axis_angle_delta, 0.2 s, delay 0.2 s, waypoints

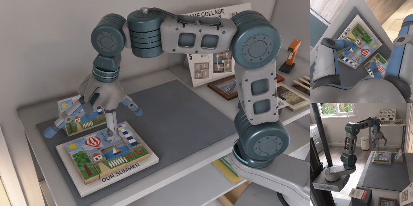R 450 424 159, 13 12 -98, 99 -2 13, 85, tips 0 -52 157, 124 0 138, 0 52 157, -123 0 138. Camera -99 644 655, 66 -48 -58, -56 -83 5

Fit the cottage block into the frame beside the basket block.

position: -1.5 -1.4 6.5; rotation: 0.75 -0.66 0.00 19.8; thumb: 0.0 0.0 0.0; index: 0.0 0.0 0.0; middle: 0.0 0.0 0.0; ring: 0.0 0.0 0.0
